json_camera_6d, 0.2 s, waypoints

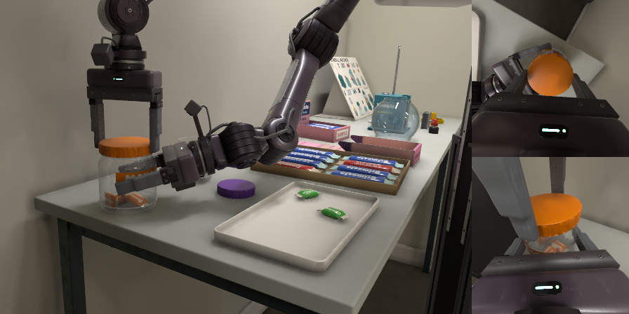R -190 37 705, -95 27 -15, -21 -24 95, 89. L -183 -24 691, -4 97 24, -98 -8 17, 87. Base. Camera 265, 3 -97 -24
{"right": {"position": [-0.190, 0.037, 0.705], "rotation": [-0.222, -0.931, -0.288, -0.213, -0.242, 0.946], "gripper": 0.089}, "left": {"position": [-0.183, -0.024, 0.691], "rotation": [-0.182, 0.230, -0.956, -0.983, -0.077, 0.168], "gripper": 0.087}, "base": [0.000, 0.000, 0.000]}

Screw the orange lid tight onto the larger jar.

{"right": {"position": [-0.189, 0.036, 0.704], "rotation": [-0.217, -0.931, -0.293, -0.230, -0.243, 0.942], "gripper": 0.084}, "left": {"position": [-0.184, -0.022, 0.691], "rotation": [-0.250, 0.225, -0.942, -0.968, -0.093, 0.235], "gripper": 0.082}, "base": [0.000, 0.000, 0.000]}
